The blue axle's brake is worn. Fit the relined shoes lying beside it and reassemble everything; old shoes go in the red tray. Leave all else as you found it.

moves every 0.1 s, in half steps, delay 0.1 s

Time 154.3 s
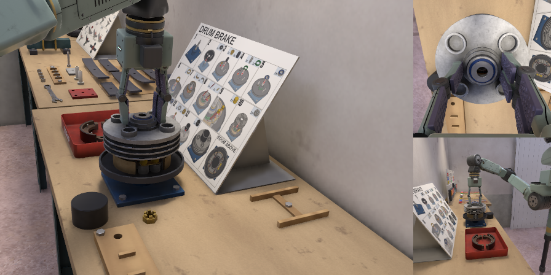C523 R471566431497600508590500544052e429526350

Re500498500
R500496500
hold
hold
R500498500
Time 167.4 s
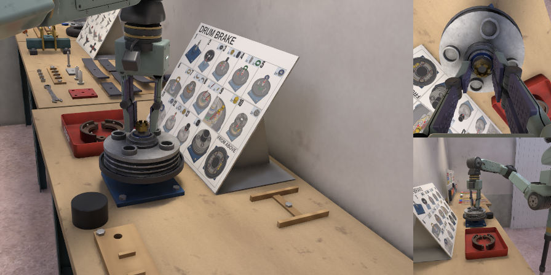C523 R471569431500600500401500512029e427520353

hold
R500500500500452500500
R500500500500404500500e528550494
R502500501500380500500
R503502499500376500500
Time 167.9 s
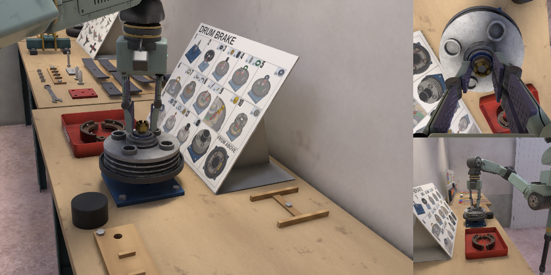C523 R471569431500600500402500480029e430524352

R500500500500378500500e517530499
R500500500500380500500e510518499
R500500500500380500500e499502497
R500502500500380500500e500502500
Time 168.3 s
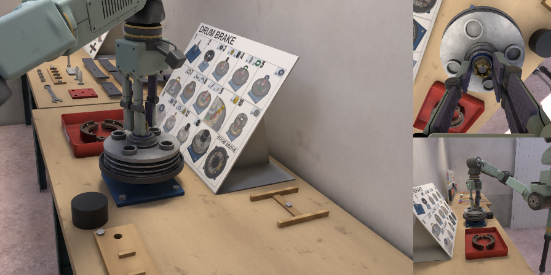C523 R471569431500600500454500411029e434532352

R500500500500380500500e500500500
R499498502500378500500e499494502
R500500500500378500500e500498500
R500500500501378498500e498498499
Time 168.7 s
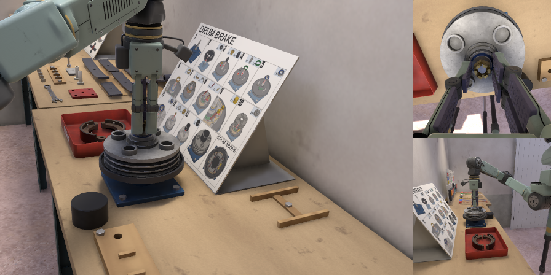C523 R471569431500600500538500407029e434532352

R500500500500378500500e498500499
R500500500500380500500e502502501
R500500500500378500500e500500500
R500500500500378500500e503506499
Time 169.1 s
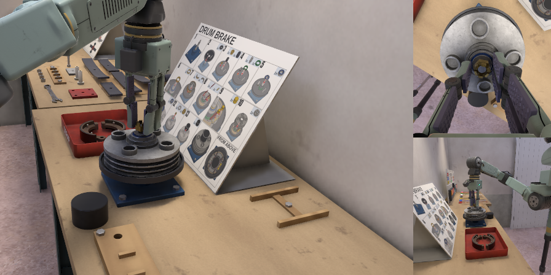C523 R471569431500600500595500470029e434532352

R498500499500378500500e500500500
R500500500500378500500e496492500
R500498500500380500500e500498500
R500500500500378500500e500500500
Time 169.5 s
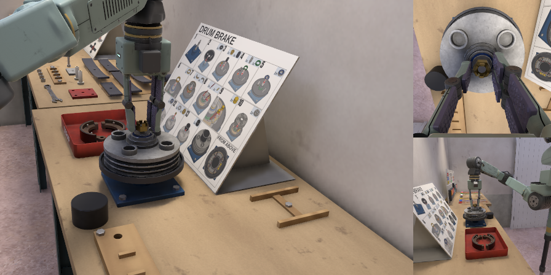C523 R471569431500600500584500554029e434531352

R502500501500378500500e501504498
R500500500500380500500e498498499
R500500500500378500500e500500500
R500500500500388500480e500500500
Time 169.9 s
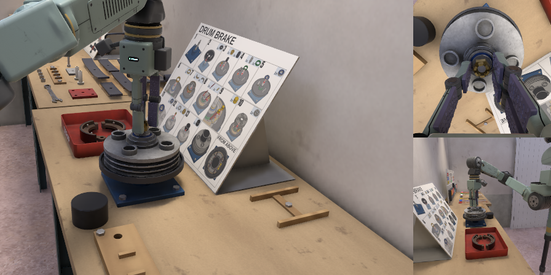C523 R471569431500600500513500599029e434532352

R500500500500428500500
R500500500500470500500
hold
R500500500
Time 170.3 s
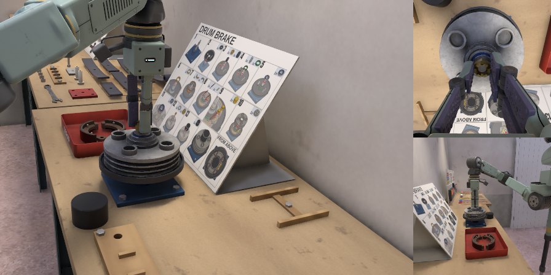C523 R471569431500600500460500591022e435533352

hold
R500500500500508500500
R500500500500548500500
R500500500500592500500e475454499
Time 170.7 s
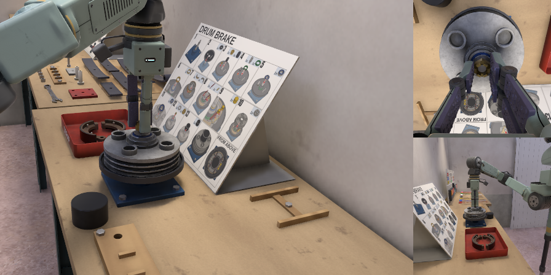C523 R471569431500600500461500592021e435532352

R500500500500616500500
R500500500500620500500e482468503
R500500500500622500500e489482503
R500500500500620500500e497494501
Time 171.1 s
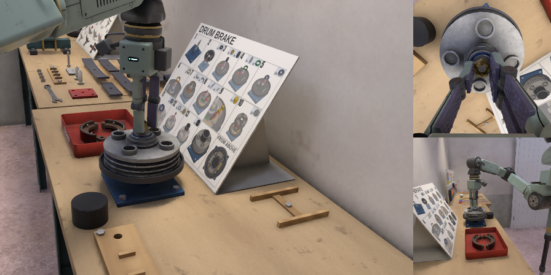C523 R471569431500600500535500594021e430524353

R499500502500620500500e503504499
R499500502500618500500e503506499
R499500502500620500500e502502501
R501500503500620500500e500500500
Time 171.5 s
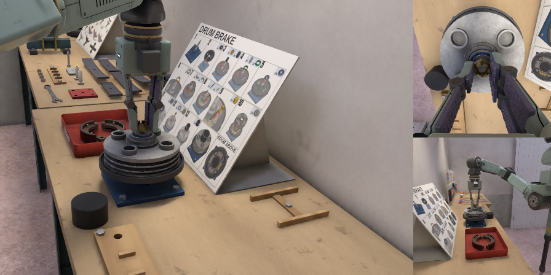C523 R471569431500600500594500535021e430524352

R501500503500620500500e499496502
R502500501500620500500e500500500
R502500501500620500500e506508499
R502500501500620500500e498498499
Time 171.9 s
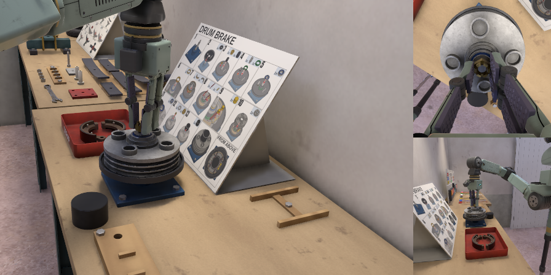C523 R471569431500600500592500460021e429523352

R502500501500620500500e498498499
R502500501500620500500e503504499
R502500501500622500500e498498499
R502500501500624500500e500500500
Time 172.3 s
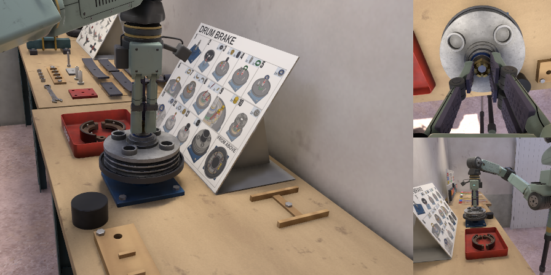C523 R471569431500600500520500402021e430524352

R502500501500622500500e500502500
R502500501500622500500e500500500
R502500501500620500500e503504499
R502500501500620500500e498498499
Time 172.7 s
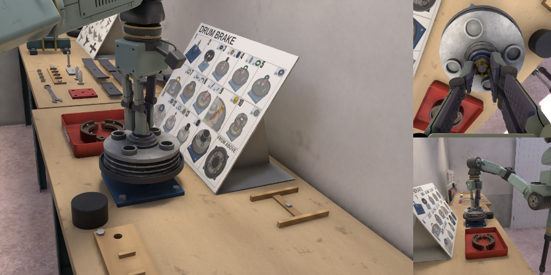C523 R471569431500600500437500422021e429524352

R502500501500620500500e497494501
R502500501500614500500
R500500500500580500500e486478503
R500500500500536500510
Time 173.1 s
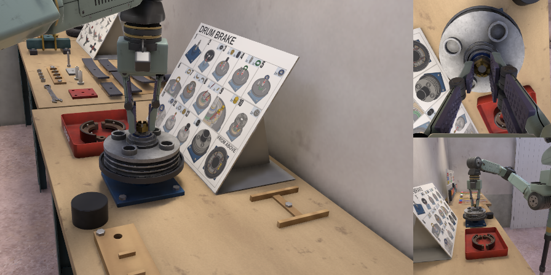C523 R471569431500600500401500486021e428521353

R500500500500510500508
hold
hold
hold
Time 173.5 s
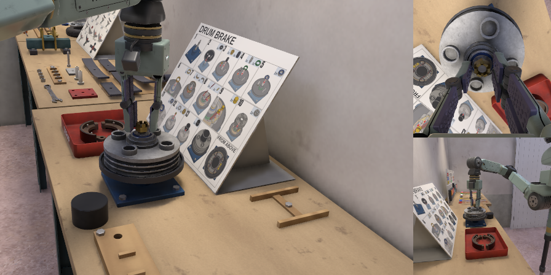C523 R471569431500600500401500512029e427520353

hold
R500500500500452500500
R500500500500404500500
R502500501500380500500
R501500498500380500500e533558499
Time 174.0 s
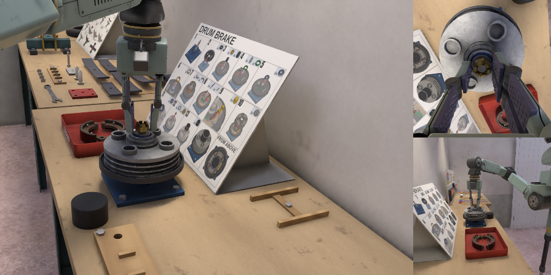C523 R471569431500600500402500479029e430524352

R500500500500376500500e521534501
R500502500500380500500e510518499
R500500500500378500500e500500500
R500500500500378500500e502504501
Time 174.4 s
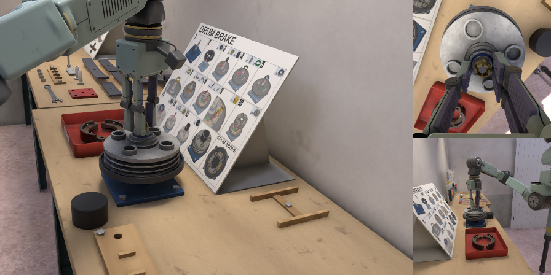C523 R471569431500600500453500412029e434532352

R500500500501378498500e500500500
R499500502501378498500e500500500
R500500500500378500500e500498500
R500500500500378500500e499496502
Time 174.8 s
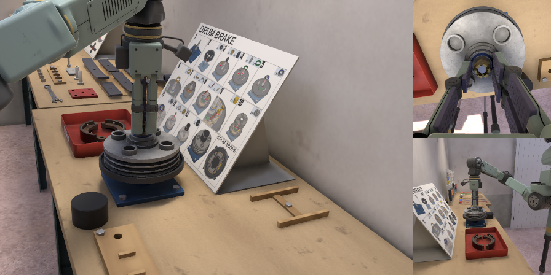C523 R471569431500600500537500407029e434532352

R500500500500380500500e497496498
R500500500500380500500e500500500
R500500500500376500500e500498500
R500500500500376500500e504506500
